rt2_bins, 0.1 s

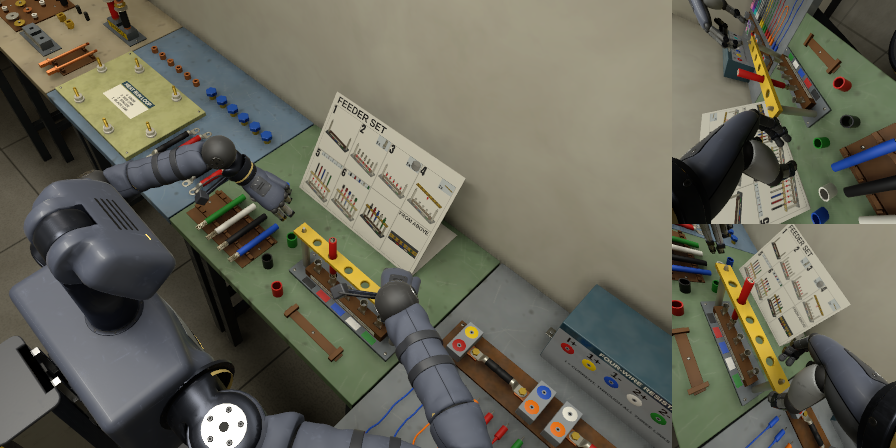R 479 -160 1002, 0 0 -100, 82 57 0, 50, tips 15 14 124, 24 79 125, 7 79 125, -10 40 66, -21 39 59. L 497 219 960, 39 16 -91, -14 98 11, 29, tips 15 -25 124, 24 -69 125, 7 -69 125, -10 -40 66, -21 -39 60. Base. Camera 11 -491 2027, 42 43 -80, 72 -69 0

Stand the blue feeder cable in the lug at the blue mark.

0 128 128 128 128 128 128 123 128 128 128 128 128 128 128 128 128 128 128 128 128 128 128 130 137 114 121 143 121 178 128 128 128 128 128 128 128 128 128 128 128 128 128 128 128 128 128 128
